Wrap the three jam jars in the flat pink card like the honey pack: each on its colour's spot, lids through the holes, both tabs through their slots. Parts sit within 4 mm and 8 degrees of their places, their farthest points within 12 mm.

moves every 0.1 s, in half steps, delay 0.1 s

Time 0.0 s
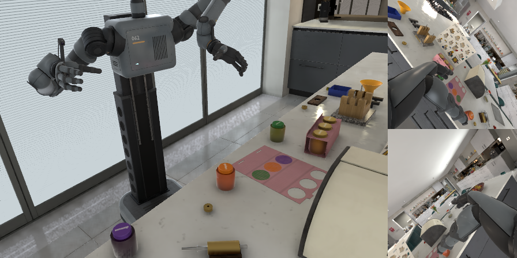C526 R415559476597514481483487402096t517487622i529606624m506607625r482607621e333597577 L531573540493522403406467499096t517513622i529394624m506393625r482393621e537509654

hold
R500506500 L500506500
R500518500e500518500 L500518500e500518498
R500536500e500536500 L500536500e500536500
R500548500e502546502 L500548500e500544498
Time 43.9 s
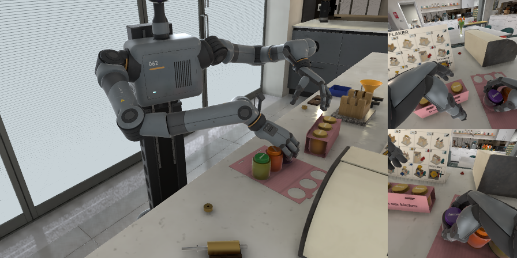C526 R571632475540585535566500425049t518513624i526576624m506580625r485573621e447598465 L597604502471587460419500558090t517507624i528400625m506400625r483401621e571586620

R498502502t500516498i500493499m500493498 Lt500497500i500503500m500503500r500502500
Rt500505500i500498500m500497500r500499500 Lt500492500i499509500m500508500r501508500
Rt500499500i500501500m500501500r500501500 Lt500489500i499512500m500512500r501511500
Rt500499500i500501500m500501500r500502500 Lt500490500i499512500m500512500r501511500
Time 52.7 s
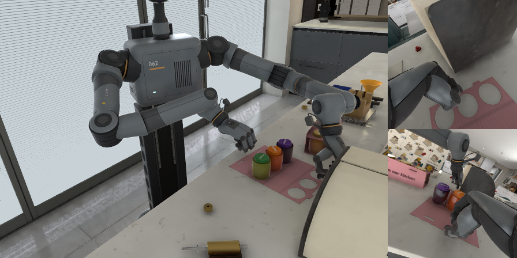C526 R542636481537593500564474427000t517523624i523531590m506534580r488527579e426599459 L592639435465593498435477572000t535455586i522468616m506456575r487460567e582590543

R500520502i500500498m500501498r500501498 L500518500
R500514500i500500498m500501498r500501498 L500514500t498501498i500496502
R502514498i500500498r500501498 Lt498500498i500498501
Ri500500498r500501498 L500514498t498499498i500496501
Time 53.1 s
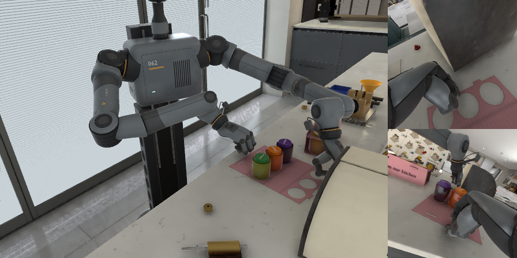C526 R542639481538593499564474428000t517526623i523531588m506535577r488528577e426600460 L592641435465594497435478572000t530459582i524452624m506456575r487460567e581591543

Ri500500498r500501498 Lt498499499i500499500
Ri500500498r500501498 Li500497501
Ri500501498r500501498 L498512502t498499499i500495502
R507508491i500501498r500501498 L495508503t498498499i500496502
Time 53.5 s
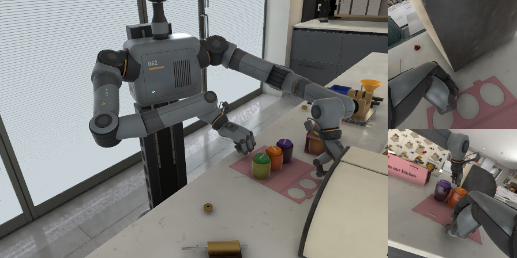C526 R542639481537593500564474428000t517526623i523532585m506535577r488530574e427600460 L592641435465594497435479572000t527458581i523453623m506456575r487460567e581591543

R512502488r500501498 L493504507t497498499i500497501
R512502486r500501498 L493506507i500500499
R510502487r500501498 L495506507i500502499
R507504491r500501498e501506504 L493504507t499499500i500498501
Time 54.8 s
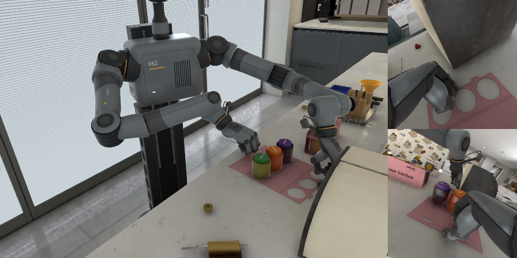C526 R545638478537593500564475427002t517515624i523532584m506535577r488533568e428600460 L590641438466594497434478572000t523456581i524449625m506456575r487460567e582591546

R503494494 L495494503i499512495
R503492494 L495492503i499513494
R501490494 L495492503i499514494
R501488494 L495492505i499515493
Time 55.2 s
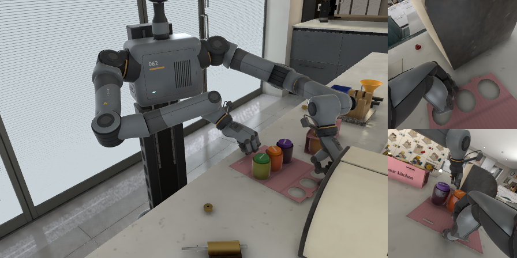C526 R545637478537593500564475427003t517514624i523532584m506535577r488533568e428599460 L590640437465594497434478572000t523456581i524450625m506456575r487460567e583591546

R501486494500500498500 L493492505i499515493
R501486494 L493492507i499516492e500504502
R501484494500500498500 L491486509
R503482492501500496500 L490482511
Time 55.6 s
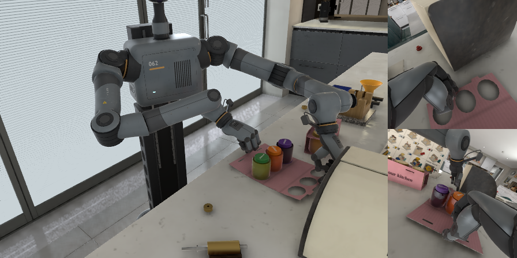C526 R545635478537593501564475427003t517514624i523532584m506535577r488533568e428598459 L590637437466594497434478572000t523456581i524451624m506456575r487460567e583590546

R503480492 L488480514
R504478490 L485482516i499512494
R506478489500500498500 L485484516
R508478487501498496500 L485488516i499511495
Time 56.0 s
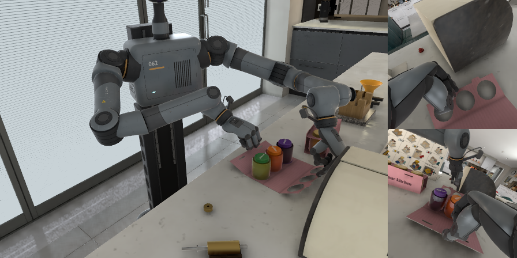C526 R546631477539592502564475427003t517514624i523532584m506535577r488533568e428597458 L589632439466594496434479572000t523456581i524453624m506456575r487460567e584589547

R508478485501498496500 L487492516
R510480485501500496500 L488496514i499510495
R511484483 L490500513i499511494
R511486483500500498500 L492502511
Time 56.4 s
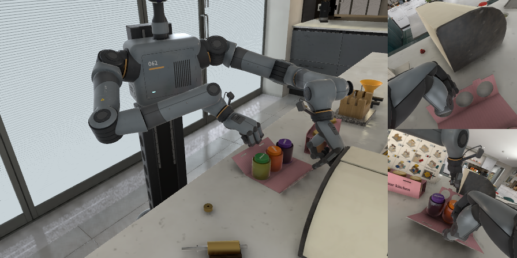C526 R547627475540591504564475427003t517514624i523532584m506535577r488533568e428595458 L586628441465594496434479572000t523456581i523458621m506456575r487460567e585588549

R510490485500500498500 L496504510
R508494489 L497502506
R505498491
Li500503499
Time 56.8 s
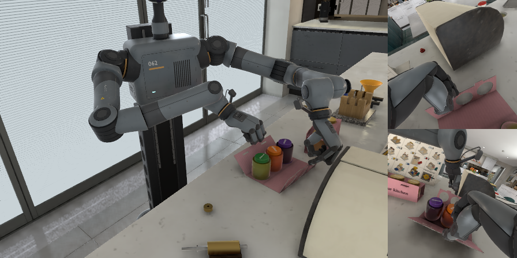C526 R549624474541591505564475427002t517515624i523532584m506535577r488533568e429594457 L585628442465594497434478572000t523456581i523463618m506456575r487460567e585587551

L502504500
Li500502499
hold
R503504496 Li500503498
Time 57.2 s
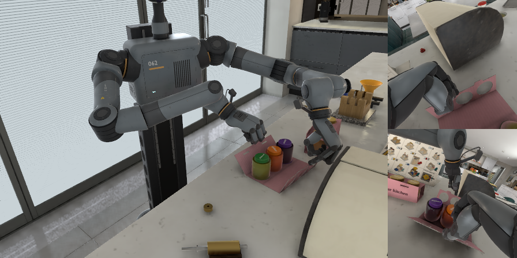C526 R549624473541591505564475427002t517515624i523532584m506535577r488533568e429593457 L585628443465594497435478572000t523457581i523462620m506456575r487460567e585587551

R498510502 L503508496i500502499
R495514507 L507510495
R493518509498500502500 L509516491i500501500
R491518509496502501500 L510522489
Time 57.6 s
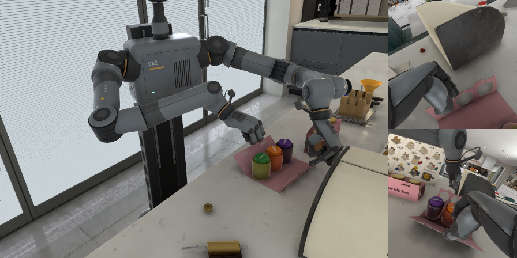C526 R548625475541591505564475427001t517516624i523532584m506535577r488533568e428594457 L586628442465594497435478572000t523457581i523462619m506456575r487460567e585587550

R490518511496502501500 L510524489i500501499
R490516511 L509526491
R488510512e493512505 L511522494i500502499
R485506516e491512505 L519516497
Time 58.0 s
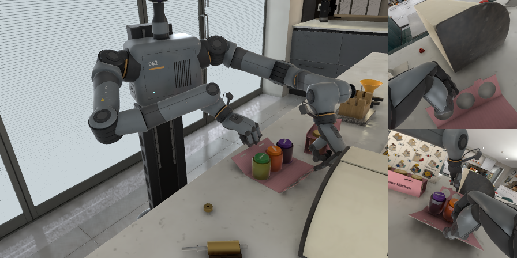C526 R546628477540592503564474427000t517519624i523532584m506535577r488533568e428595458 L589631439465594497435478572000t523456581i523460620m506456575r487460567e584588547

R485510518502500498500 L526514502
R485516518503498496500 L530512505
R490512511503498496500 L520506501i500498501
Li500494503
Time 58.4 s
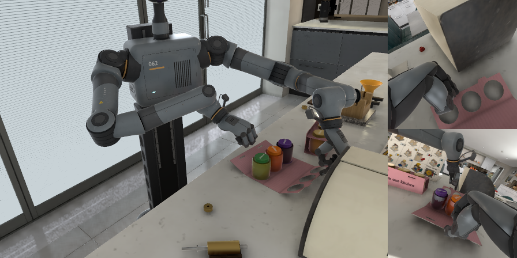C526 R542631481541591504564474427000t517523624i523532584m506535577r488533568e425598459 L594634439465594498435477572000t523456581i523460620m506456575r487460567e583589546

L500500498i500494503
L500500500
L500500502
L497506506
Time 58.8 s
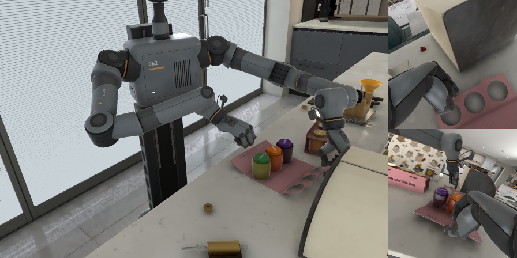C526 R542631481542591505564474427000t517523624i523532584m506535577r488533568e424599459 L595635439465594497435478572000t523456581i524453624m506456575r487460567e583589546

L496510510
L492504515
L487490518
L480470521
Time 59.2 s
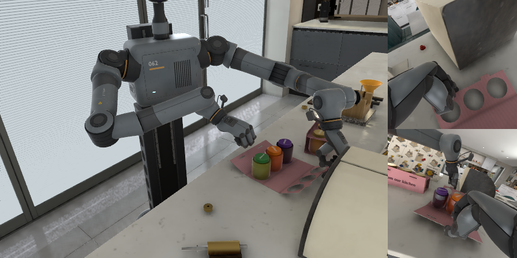C526 R542631481542591505564474427000t517523624i523532584m506535577r488533568e424599459 L594636441465594497435478572000t523456581i524452624m506456575r487460567e584590549

L478456527
L475450532500500502500
L472450536497500504500e511492534
L468452537495498505500e510494540
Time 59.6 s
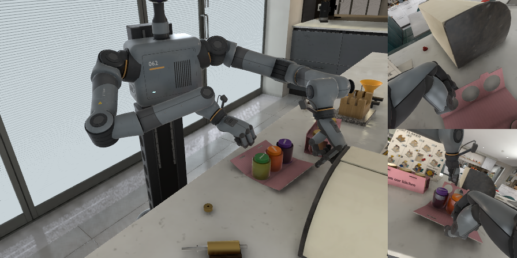C526 R542631481542591505564474427000t517523624i523532584m506535577r488533568e424599459 L589628446465594497435478572000t523456581i524452624m506456575r487460567e586586554

L467460543495498505500e511486544
L464466547493500505500i500502499
L460472548491500505500
L459480552488498502500i500503499
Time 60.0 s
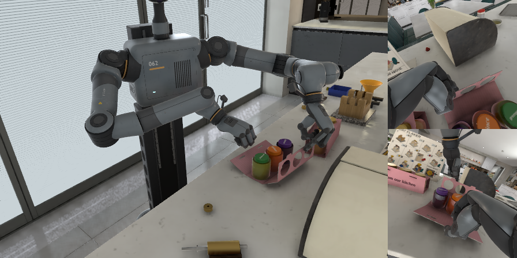C526 R542631481542591505564474427000t517523624i523532584m506535577r488533568e424599459 L581619455462592492434479572000t523456581i524452624m506456575r487460567e589584565

L459490552484498500500i500503499
L462500549484500498500
L465506543485500496500i500502499
L470512536485500494500
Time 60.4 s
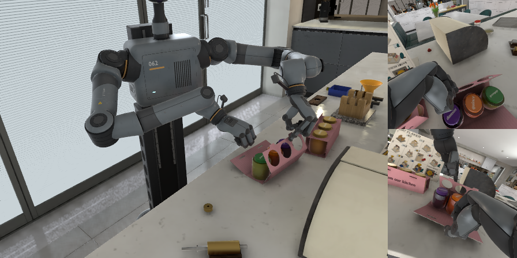C526 R542631481542591505564474427000t517523624i523532584m506535577r488533568e424599459 L573616465463591481433488574000t523456581i523453624m506456575r487460567e589579580

L475518530487500492500
L480520523489500492500
L486516514493500493500
L493510507i500499500
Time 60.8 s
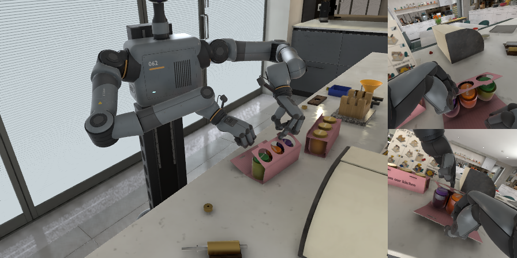C526 R542631481542591505564474427000t517523624i523532584m506535577r488533568e424599459 L567619471468591472433500574000t523456581i523455623m506456575r487460567e588575590

R500500500
Li500498501
Li500496502
L500502500498500500500i500497501
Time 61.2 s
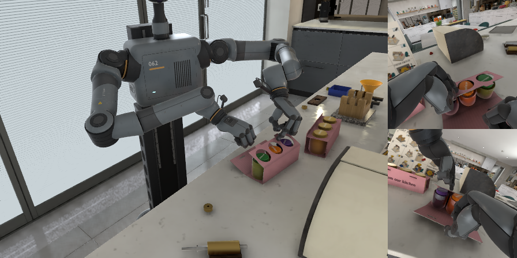C526 R542631481542591504564474427000t517523624i523532584m506535577r488533568e424599459 L566621472470591471433502574000t523456581i523454623m506456575r487460567e588574591

L498506502496500497500i500501500
L493510505495500495500i500501499
L493512505493500495500
L495510503493500495500i500501499
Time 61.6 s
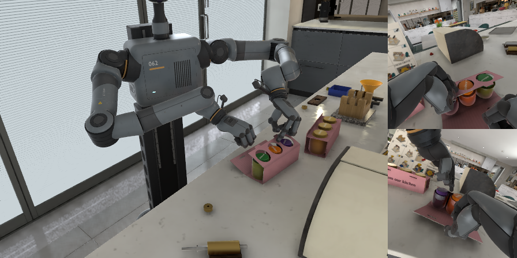C526 R542631481542591504564474427000t517523624i523532584m506535577r488533568e424599459 L566622472472591469433505574000t523456581i523453624m506456575r487460567e587574592

L497508504i500497501
Li500501500
Li500498501
Li500504498
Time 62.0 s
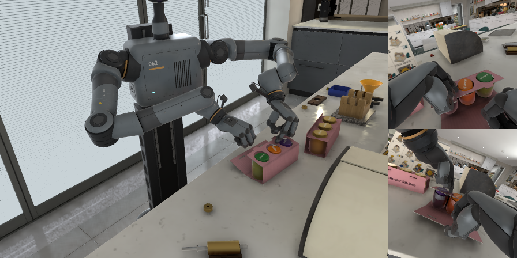C526 R542631481542591504564474427000t517523624i523532584m506535577r488533568e424599459 L565623473474590466433509574000t523456581i523453623m506456575r487460567e587574593

R500502500 Li500501499
R500510500498500498500 L500502500497500495500i500501499
R502520498499500496500 L498504502491500491500i500505498
R505522493499500496500 L495508503484500487500i500501500
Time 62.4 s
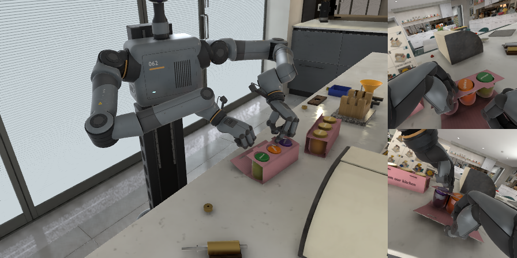C526 R542633481543590504564473428000t517523624i523532584m506535577r488533568e424599459 L565623473476590464433511574000t523456581i523455622m506456575r487460567e587574593

R508516489499498496500 L495512503480500485500i499507497
R513500482501498494500 L497512504484500485500i500504498
R518482475503498492500 L498512502487498490500i500505498
R520470473507498491500 L498514502i500505498
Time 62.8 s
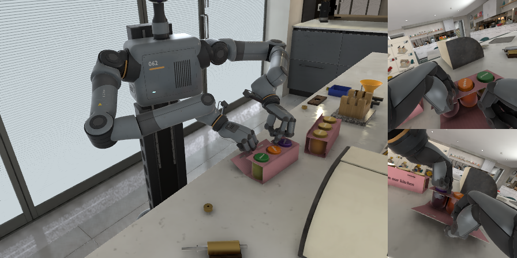C526 R545635478546588505563471428000t517523624i523532584m506535577r488533568e423600459 L565625473485587454436527572000t523456581i523460620m506456575r487460567e586576596

R520464473507496491500 L500512500498500498500
R523464471507496491500 L500510500
R523470469505498493500
R523478471503498496500
